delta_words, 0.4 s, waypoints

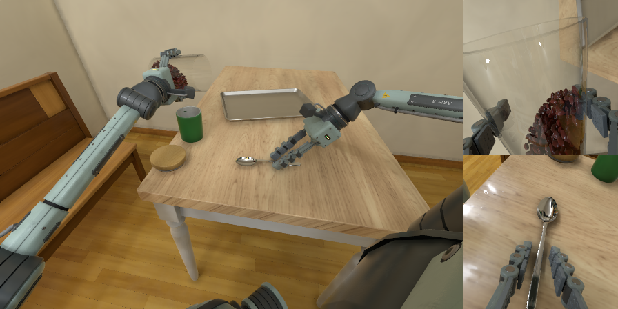R 133 362 416, -66 75 0, 0 0 100, 30. L -157 193 631, 18 3 98, 13 99 -6, 96. Camera 384, 0 64 77, 100 0 0

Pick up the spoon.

R down 3 near 1 tipaway 0 close 15 L up 1 tipaway 0 close 11
